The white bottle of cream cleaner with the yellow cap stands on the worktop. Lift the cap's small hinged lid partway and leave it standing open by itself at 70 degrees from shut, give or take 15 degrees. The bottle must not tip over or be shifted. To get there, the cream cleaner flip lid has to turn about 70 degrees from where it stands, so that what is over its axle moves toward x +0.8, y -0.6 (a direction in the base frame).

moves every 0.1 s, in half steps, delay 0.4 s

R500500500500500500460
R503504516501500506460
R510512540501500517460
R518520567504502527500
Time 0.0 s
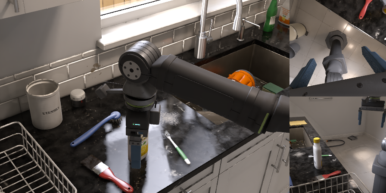C533 R499649421500600500512500599110

R523526586506502532473
R525528601505502535500
R525528605505502535500
R525528603507502534500
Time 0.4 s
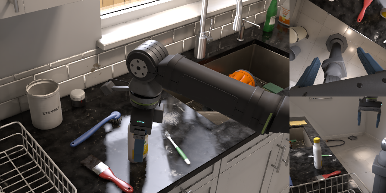C533 R501652431487599502512500599062

R525530603507502534500
R524530606507502534500
R521530610505502535500
R516530605505502535500
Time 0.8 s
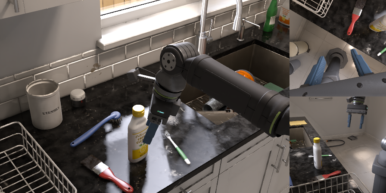C533 R506657449466594504513500599062

R515532606505502535500
R512532605507502534500
R507534608505502535500
R495532602505502535500
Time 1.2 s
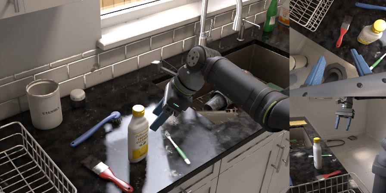C533 R510663471444582508514500599062

R484530592505502535500
R473524568506504532500
R464520546504502527500
R466510523504502518500
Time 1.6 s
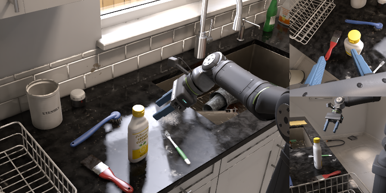C533 R511670492426566511515500599062

hold
hold
hold
hold
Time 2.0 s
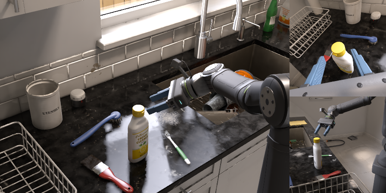C533 R505674503415551514516500599062

R496502500
R483506501
R469512504500500500488
R464514504
R469512504
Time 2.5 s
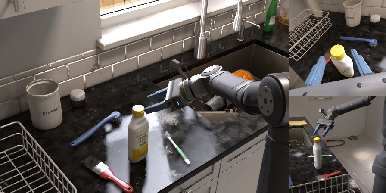C533 R504674503415550514517500599062

R477508502
R486506502
R492502502
hold
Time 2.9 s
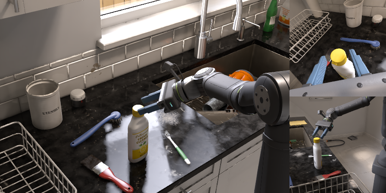C533 R498676503415550514517500599050

R500500500
R500500500500500500483
hold
hold
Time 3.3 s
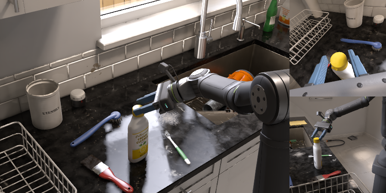C533 R496677504415550514517500599050

hold
hold
hold
R500502500
R500502500497500499490
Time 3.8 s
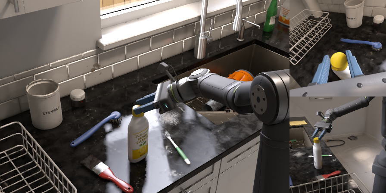C533 R496677504415550514517500599039

R498502501493500494500
R498502501489500490500
R498500501483500484500
R500500500480502481506
R496498502474502488500
R497496504472506498500
R495496504469508504500
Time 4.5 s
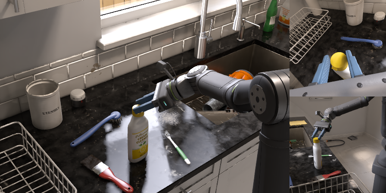C533 R496677504418556511517505598039

R495496504466512503500
R494496507466514498500
R494498507467514496500
R494498507468514493500
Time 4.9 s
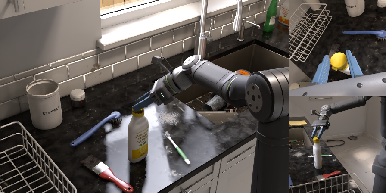C533 R495675505421562502522525594040

R493500508468516489500
R492500506471514485500
R492502506474512482500
R494502505476510482500
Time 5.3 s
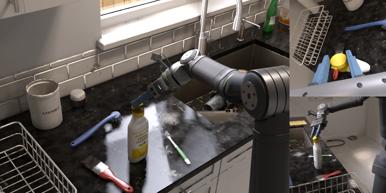C533 R495675506423564496531542585040

R494502505479508483500
R495502503482506486500
R496502502487502491500
R498502501
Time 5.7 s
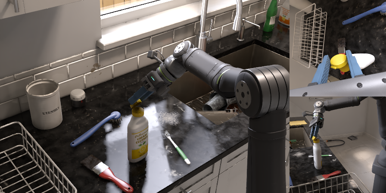C533 R493674507431572490544552573039

R498502501497500499500
hold
hold
R500502500501500502513
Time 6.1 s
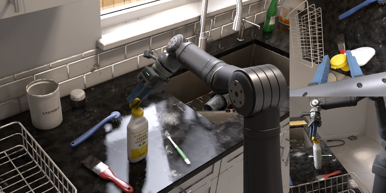C533 R493674508437576485550555567039

hold
hold
hold
hold
R499500498500500500500
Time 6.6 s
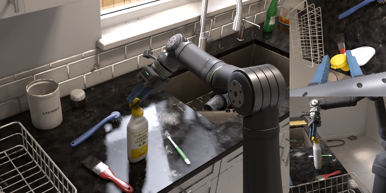C533 R493674508437576485550555567039

R500498500
R509486505
R522472509
R535452512
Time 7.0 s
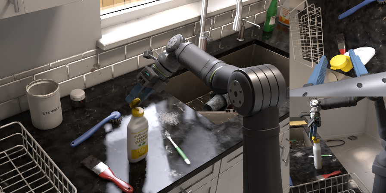C533 R493675508437576485550555567052

R541442516
R541444516
R533454513
R519472507
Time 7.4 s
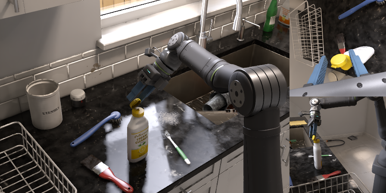C533 R496671509437576485550555567052

hold
hold
hold
hold
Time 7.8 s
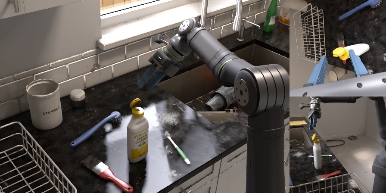C533 R503660512437576485550555567052

hold
hold
hold
hold
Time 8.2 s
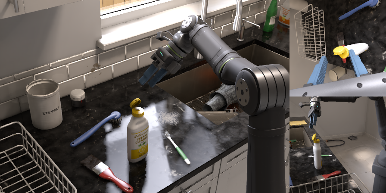C533 R503660512437576485550555567052

hold
hold
hold
hold
